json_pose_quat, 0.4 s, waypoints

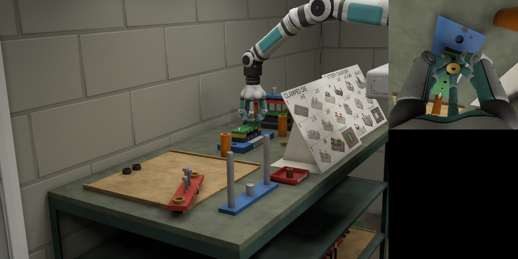R 744 -183 92, 0 0 -100, -85 53 0, 28, tips 0 -21 147, 21 -7 146, 13 18 147, -14 18 146, -21 -7 146. Base. Camera -247 1588 544, 58 -78 -23, -81 -58 -4
{"arm": {"position": [0.744, -0.183, 0.092], "rotation": [0.000, -0.485, 0.874, 0.000], "gripper": 0.028, "thumb": [0.000, -0.021, 0.147], "index": [0.021, -0.007, 0.146], "middle": [0.013, 0.018, 0.147], "ring": [-0.014, 0.018, 0.146], "little": [-0.021, -0.007, 0.146]}, "base": [0.000, 0.000, 0.000]}

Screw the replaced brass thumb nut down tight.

{"arm": {"position": [0.745, -0.184, 0.092], "rotation": [0.004, -0.247, 0.969, 0.001], "gripper": 0.008, "thumb": [0.000, -0.011, 0.142], "index": [0.008, -0.003, 0.141], "middle": [0.004, 0.006, 0.139], "ring": [-0.006, 0.008, 0.140], "little": [-0.009, -0.003, 0.140]}}
